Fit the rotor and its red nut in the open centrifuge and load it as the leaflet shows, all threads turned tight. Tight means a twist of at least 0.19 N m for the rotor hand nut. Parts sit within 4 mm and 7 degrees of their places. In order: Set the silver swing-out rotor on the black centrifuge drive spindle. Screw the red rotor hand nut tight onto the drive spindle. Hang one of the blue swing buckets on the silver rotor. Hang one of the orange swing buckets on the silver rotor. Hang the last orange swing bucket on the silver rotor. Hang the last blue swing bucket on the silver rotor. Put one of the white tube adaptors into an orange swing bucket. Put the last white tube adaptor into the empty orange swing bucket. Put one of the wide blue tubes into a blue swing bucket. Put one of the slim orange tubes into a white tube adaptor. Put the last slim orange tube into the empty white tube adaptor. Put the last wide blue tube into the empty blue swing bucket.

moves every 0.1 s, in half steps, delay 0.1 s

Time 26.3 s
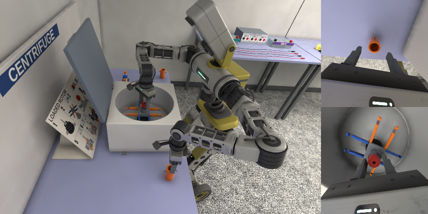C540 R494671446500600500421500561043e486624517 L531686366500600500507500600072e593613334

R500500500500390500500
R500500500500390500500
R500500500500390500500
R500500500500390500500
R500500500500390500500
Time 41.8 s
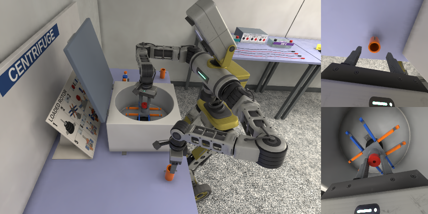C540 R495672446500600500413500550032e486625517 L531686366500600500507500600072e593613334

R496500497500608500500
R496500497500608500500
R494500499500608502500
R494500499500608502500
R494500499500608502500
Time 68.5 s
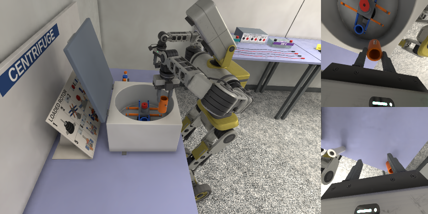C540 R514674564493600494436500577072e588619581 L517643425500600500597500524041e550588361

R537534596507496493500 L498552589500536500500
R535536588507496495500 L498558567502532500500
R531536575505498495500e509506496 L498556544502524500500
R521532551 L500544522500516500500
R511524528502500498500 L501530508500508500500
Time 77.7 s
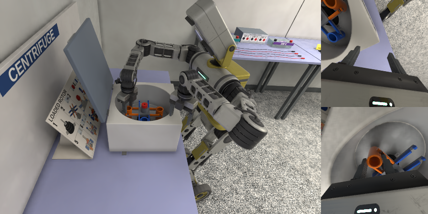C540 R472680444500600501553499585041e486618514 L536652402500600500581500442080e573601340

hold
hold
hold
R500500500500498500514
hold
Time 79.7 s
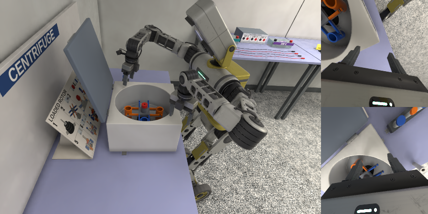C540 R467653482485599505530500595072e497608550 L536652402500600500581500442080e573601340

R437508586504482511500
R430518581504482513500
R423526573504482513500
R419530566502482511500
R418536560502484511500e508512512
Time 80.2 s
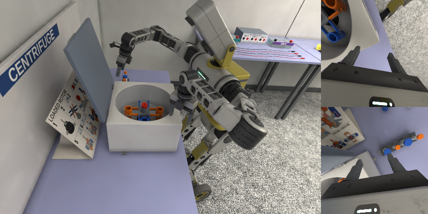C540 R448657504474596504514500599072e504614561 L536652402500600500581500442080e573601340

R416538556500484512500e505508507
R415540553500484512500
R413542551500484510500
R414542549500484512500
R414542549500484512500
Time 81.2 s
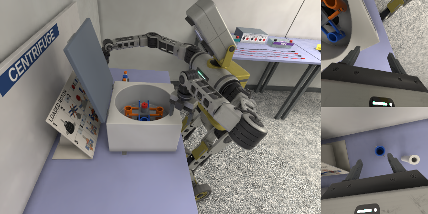C540 R404680533456590494485500599072e497624552 L536652402500600500581500442080e573601340

R476528510
R489514502500498502500
hold
hold
hold
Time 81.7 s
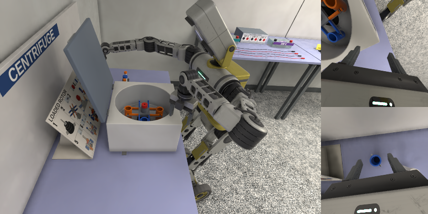C540 R400685535454588491481500598072e496627549 L536652402500600500581500442080e573601340

R500514500
R500528500
R500542498
R502546498
R502538498
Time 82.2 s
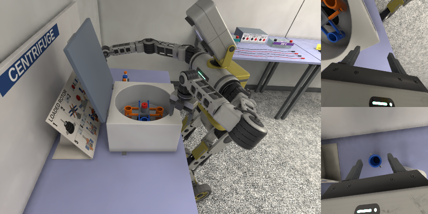C540 R400692535454589492481500598072e495629548 L536652402500600500581500442080e573601340

R500526500
R500512500
hold
hold
R500500500500500500463
hold
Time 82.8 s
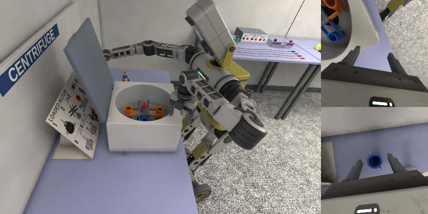C540 R400697535454588491481500598072e495632547 L536652402500600500581500442080e573601340

hold
hold
R500498500
R500490498
R505478497500500502492
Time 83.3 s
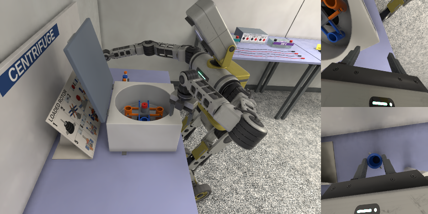C540 R400697535454589492481500598042e495632547 L536652402500600500581500442080e573601340

R519466487500504502500
R539456477498506500500
R557446466498508500500
R569440458500512500500
R574436455500512498500
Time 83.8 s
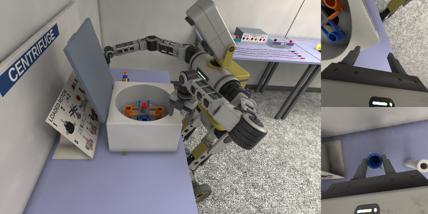C540 R407687530453588493485500599042e500626557 L536652402500600500581500442080e573601340

R574436455500512498500
R574436455500512500500
R574436455498512500500e519474518
R574436455498512498500
R574438453500512498500
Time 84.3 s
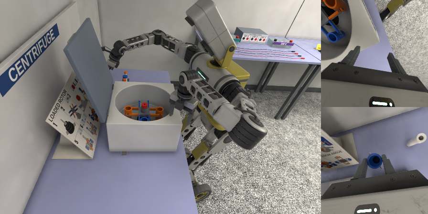C540 R429668517453588499498500600042e509618566 L536652402500600500581500442080e573601340

R574436455500512500500
R572434454500514500500
R574436455500514498500
R574438451500512498500
R574440451500512498500
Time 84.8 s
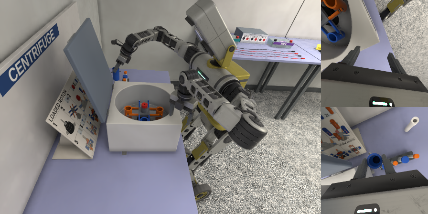C540 R447653506453588504509500600042e509614565 L536652402500600500581500442080e573601340

R575442449500512498500
R577446445500512500500
R580452444500514500500e473454450
R581464438500514498500e474442442
R579478433500514498500e480428431
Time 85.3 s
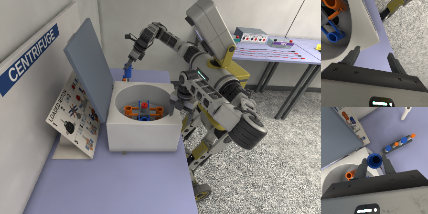C540 R467638492453588510521500598042e503605557 L536652402500600500581500442080e573601340

R574506430500514498500e481434425
R568532429500512498500e482444419
R557556435500512498500e481462415
R547572446500512500500e477486416
R534580461498510500500e474510432
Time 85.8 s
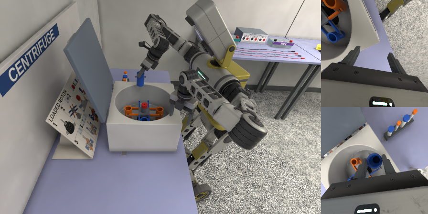C540 R487644472456588516534499594042e496589531 L536652402500600500581500442080e573601340

R523576476498508500500
R512558488498506500500
R505536495500504500500
R500516500
R500504500
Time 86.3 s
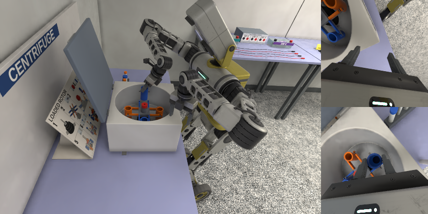C540 R492660468457588518539500592042e492594524 L536652402500600500581500442080e573601340

hold
hold
R500508500500500498500
R500518500
R500528500
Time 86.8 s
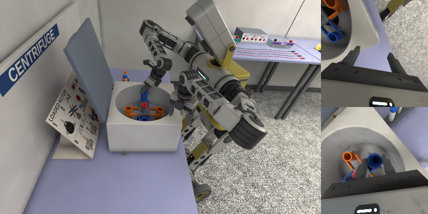C540 R492662468457589519539500592042e491595523 L536652402500600500581500442080e573601340

R500534500
R500544500
R500552500
R500548500
R500536500
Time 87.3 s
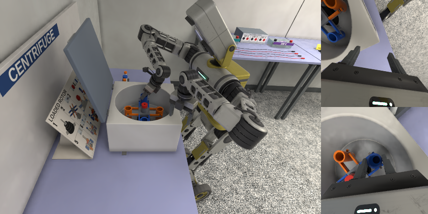C540 R492674468457589519539500592042e489602520 L536652402500600500581500442080e573601340

R500526500
R500518500e499504494
R502508500
R500502500
R500500500
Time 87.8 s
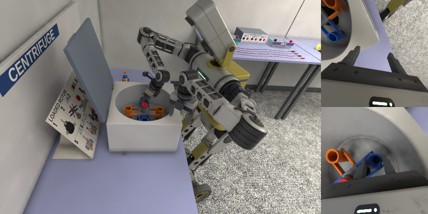C540 R492679468457588519539500592042e488604519 L536652402500600500581500442080e573601340

hold
hold
hold
R500502500500500500514
hold
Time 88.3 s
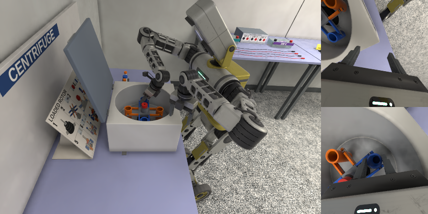C540 R492679468457588519539500592050e488604519 L536652402500600500581500442080e573601340

hold
hold
R500496500
R500484500498500498500
R502466500497500493500
R504440503496498489500
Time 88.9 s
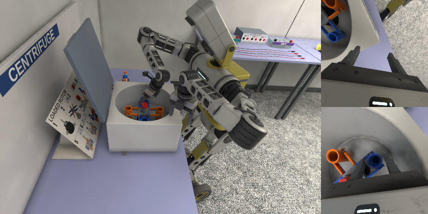C540 R492677468459589518539500592056e489602521 L536652402500600500581500442080e573601340

R508418510495498483500
R518414526490498476500
R527422542489498472510
R534444559487498469500
R540466570488498467500
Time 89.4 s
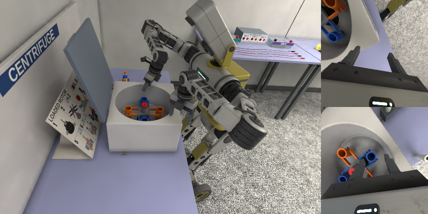C540 R495658473474596511538499593056e494597537 L536652402500600500581500442080e573601340

R546488582488498467500e558534615
R549502586488498467500
R551512585488500467500
R552520583488500467500
R555530577490498468500
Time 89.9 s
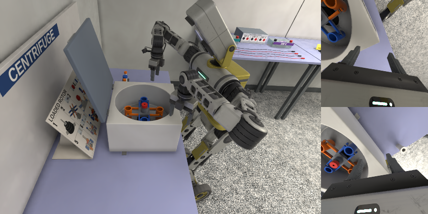C540 R508654494504600498536500593066e511608567 L536652402500600500581500442080e573601340

R558538570490498466500
R560548562488498465500
R563556556488498467500
R562562550490498468500
R557562543491498470500e576530516
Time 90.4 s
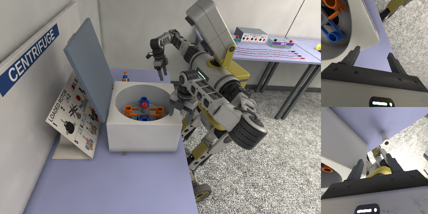C540 R524666513535593487534501594066e538624583 L536652402500600500581500442080e573601340

R546558535493498474500
R534550525493498480500
R519538516496498487500
R509524508498498491500
R502512502
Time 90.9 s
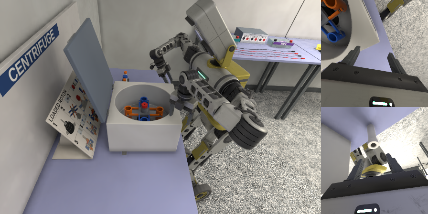C540 R535680521554582481532500595066e552627586 L536652402500600500581500442080e573601340

hold
hold
hold
hold
R500512500
R500528500
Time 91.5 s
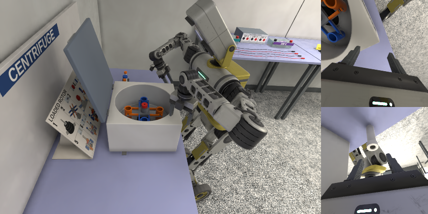C540 R535682521556581481532500595066e551627586 L536652402500600500581500442080e573601340

R500540500
R500546500
R500538500
R500526500
R500512500
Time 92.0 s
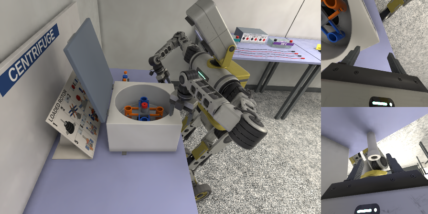C540 R536691521556581481532500595066e547626586 L536652402500600500581500442080e573601340

R500504500
hold
R500500500500500500465
hold
hold
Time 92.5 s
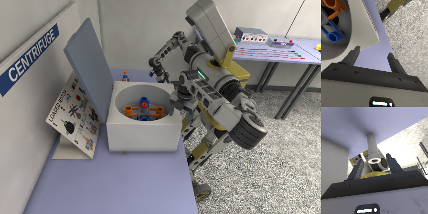C540 R535693521556581481532500595051e547626586 L536652402500600500581500442080e573601340

hold
R500488500
R500470500500500500495
R499444496e520510504
R495416493e516512503
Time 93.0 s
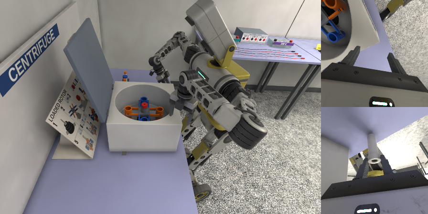C540 R535690521556581481532500595034e548626586 L536652402500600500581500442080e573601340

R492398488e498506500
R489392482e476496498
R485394473e451490491
R480398466
R475400459
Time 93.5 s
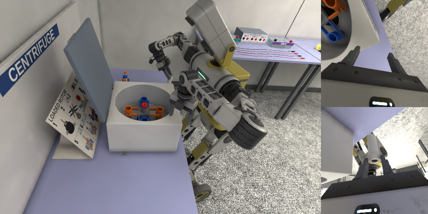C540 R533664517555581481532500595034e545627585 L536652402500600500581500442080e573601340

R474404453
R472410444
R470418433
R470434419
R473454405e419442434
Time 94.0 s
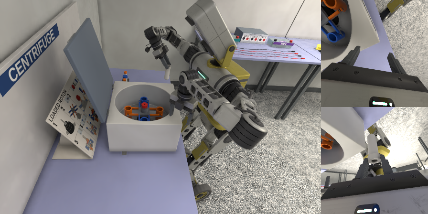C540 R525637501556581482532500595034e519612573 L536652402500600500581500442080e573601340

R476476398e426444427
R481496395
R485516394
R489530394
R491538397
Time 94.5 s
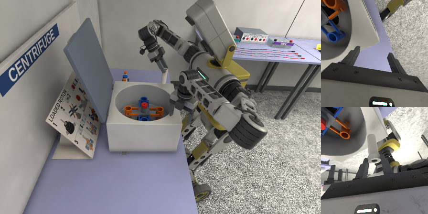C540 R520634477556581482532500595034e503602556 L536652402500600500581500442080e573600340

R490544399
R491550405
R493556417e471506425
R494552442
R496542469500502502500
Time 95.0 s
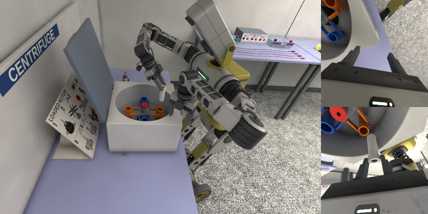C540 R518646451556581482532500595034e491602533 L536652402500600500581500442080e573601340

R498528487
hold
hold
hold
R498508502498500500500
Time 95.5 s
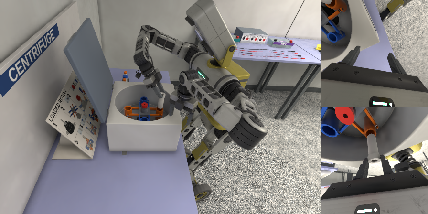C540 R517652447555581481533500595034e490603529 L536652402500600500581500442080e573601340

R496516501
R498522502498500498500
R500528500
R500540500500500500500
R500550500
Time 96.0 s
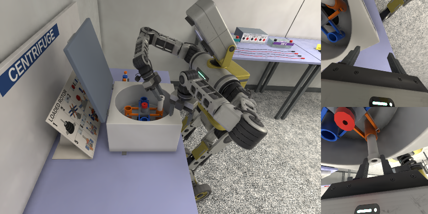C540 R517659447556580480533501595034e489607529 L536652402500600500581500442080e573601340

R500554500
R500552500
R500544500
R500532500
R500524500
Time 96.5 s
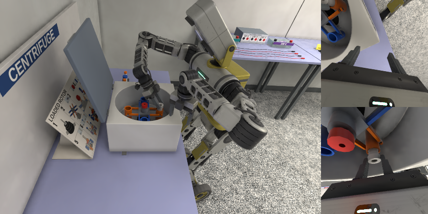C540 R517671447556580480532501595034e488612528 L536652402500600500581500442080e573601340

R500518500
hold
R500502500
hold
hold
hold
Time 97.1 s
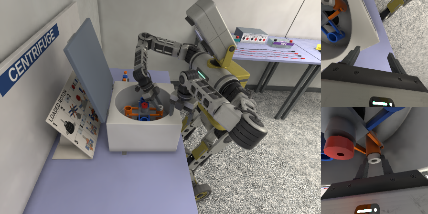C540 R517674447556580480533501595034e488614528 L536652402500600500581500442080e573601340

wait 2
R498502500500500500516
hold
R500500500
hold
R500494500
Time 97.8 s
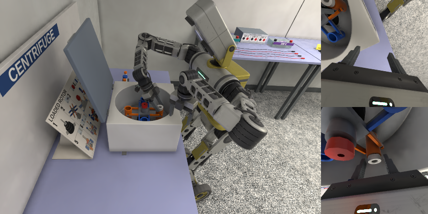C540 R517674447556580480533501595050e488614528 L536652402500600500581500442080e573601340

R500482500
R495472505500500502500
R482468519501498506500
R466468539504498511515
R448460560505496515500
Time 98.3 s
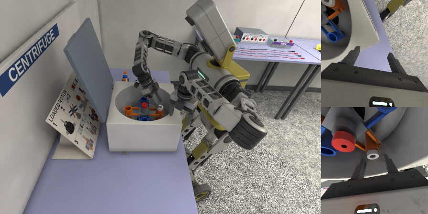C540 R513667451553583481532501595065e489610532 L536652402500600500581500442080e573601340

R438454572507494518500
R433452577507494520500e527468552
R430456579506496521500e529474552
R428462582506496521500e531480553
R425472584508494522500
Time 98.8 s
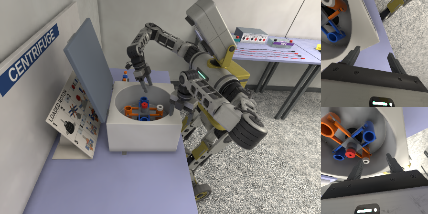C540 R495655472537592488528502596065e497603547 L536652402500600500581500442080e573601340

R423482585508494522500
R423490585508494524500
R423500587506494523500
R423508585506494521500
R421516585506494521500
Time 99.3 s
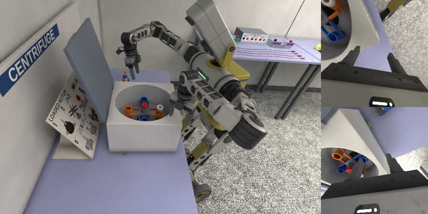C540 R476653493519598494523501597065e503604556 L536652402500600500581500442080e573601340

R423522583506496523500
R425526584506496523500e523512529
R423528583506494523500
R424528581504494521500
R426530582504496521500
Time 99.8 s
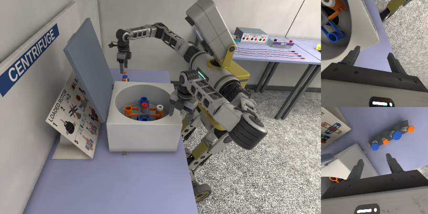C540 R454660518498600500517501599065e509609565 L536652402500600500581500442080e573601340

R426530582504496523500
R424530581504494523500
R424530581504494523500
R424530581504496523500
R424530581504496523500e498506500
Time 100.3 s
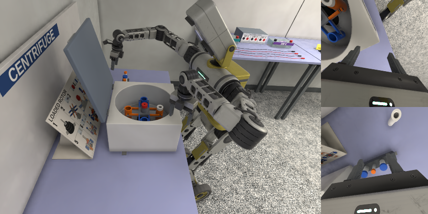C540 R436667538479598502513500599065e512613568 L536652402500600500581500442080e573601340

R424530580502496523500
R425532578502494523500
R427536574502494523500
R435536565502496523500
R450532550501498518500
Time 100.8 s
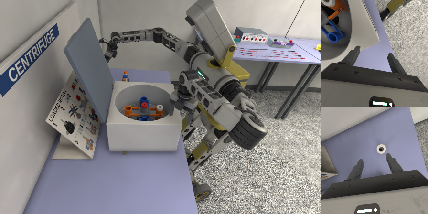C540 R415677561459591504508500600065e509618566 L536652402500600500581500442080e573601340

R468528529500498512500
R482520511501498508500
R493510503
hold
hold
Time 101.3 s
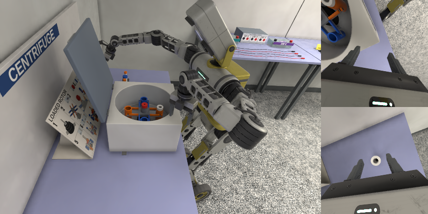C540 R410682566453588503507500600065e507620564 L536652402500600500581500442080e573601340

R500514498
R500528498
R500542498
R502546500
R502538500
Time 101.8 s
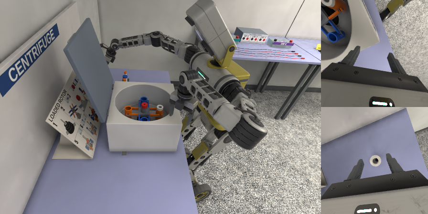C540 R410688566453588503507500600065e506622564 L536652402500600500581500442080e573601340

R500526498
R500512498
R500504500
hold
R500500500500500500466
hold
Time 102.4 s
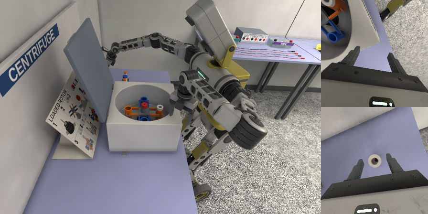C540 R411693565453588503507500600065e506624563 L536652402500600500581500442080e573601340

hold
hold
R500496500
R502480498500500500494
R505460495500498500500
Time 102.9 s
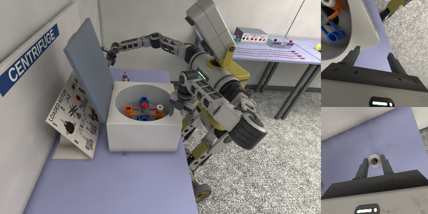C540 R411693565453588503507500600035e506624563 L536652402500600500581500442080e573601340

R515438474500494500500
R529424453500492500500
R541422434500492500500
R546430427498490500500
R547436421498490500500e525484519
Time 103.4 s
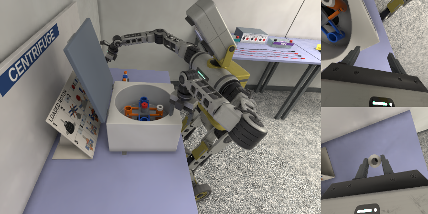C540 R418675554453588501501500600035e514618571 L536652402500600500581500442080e573601340

R549440420500490498500e520486514
R550444416500490498500e515488509
R552446416498490500500e506488503
R552446416498488500500
R552448416500488498500
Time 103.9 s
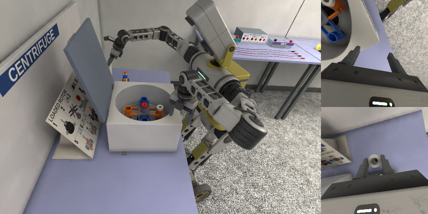C540 R430660535453588497493500600035e518615573 L536652402500600500581500442080e573601340

R551448414500490498500
R551448414500490500500
R552448416500490500500
R552448416498488498500
R551452414498488498500e475466471
